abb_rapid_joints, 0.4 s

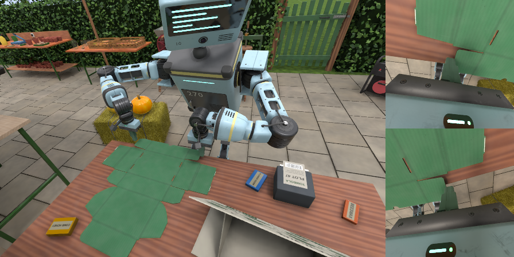R joints 122 64 -103 123 -95 80 -124, 421 -295 38, 0 0 -100, 5 -100 0, 0. L joints 102 32 -80 120 77 -97 89, 402 97 36, -1 -1 -100, 5 -100 1, 0. Torso joints 369. Base. Camera 941 347 657, -70 -37 -62, -41 91 -9
T_ROB_R: MoveAbsJ [122.3,64.5,-103.1,123.3,-94.8,80.4,-123.9], vmax, fine, tool0;
T_ROB_R: g_MoveTo 0.0;
T_ROB_L: MoveAbsJ [101.5,31.7,-80.4,120.3,77.2,-97.0,89.2], vmax, fine, tool0;
T_ROB_L: g_MoveTo 0.0;
Set_torso [368.9];
Set_base [0.0,0.0,0.0];

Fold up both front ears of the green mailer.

T_ROB_R: MoveAbsJ [119.8,63.9,-103.6,122.7,-96.7,78.2,-123.8], vmax, fine, tool0;
T_ROB_L: MoveAbsJ [100.4,31.6,-82.2,119.6,75.2,-94.6,88.9], vmax, fine, tool0;
T_ROB_L: g_MoveTo 0.1;
